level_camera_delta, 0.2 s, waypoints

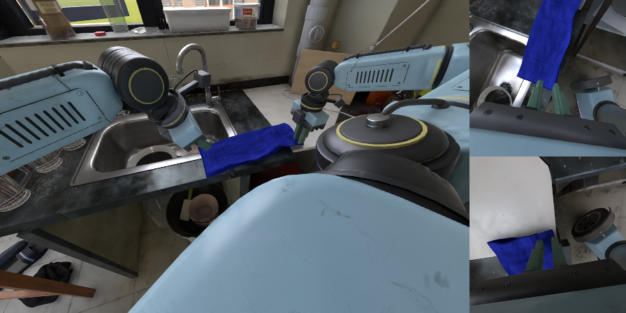R 229 369 452, -1 100 2, 34 2 -94, 16. L -79 270 318, 30 88 38, 48 21 -85, 20. Camera 1106, 0 71 70, 100 0 0

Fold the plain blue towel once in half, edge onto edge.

R502488494515500505510 L500500500
